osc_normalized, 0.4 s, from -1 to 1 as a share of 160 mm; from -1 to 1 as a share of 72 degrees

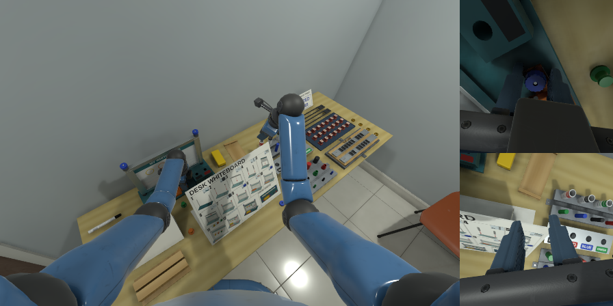R 659 -136 349, 38 20 -90, 82 -52 23, 33. L 601 225 38, 0 0 -100, -100 6 0, 33. Base. Head 0 52. Camera 106 0 918, 62 0 -78, 0 -100 0

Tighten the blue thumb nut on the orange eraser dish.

[0.000, 0.000, 0.000, 0.000, 0.000, 0.000, 0.31, 0.010, -0.002, 0.003, 0.000, 0.000, 0.221, 0.29, 0.000, 0.000, 0.000, 0.000, 0.000]
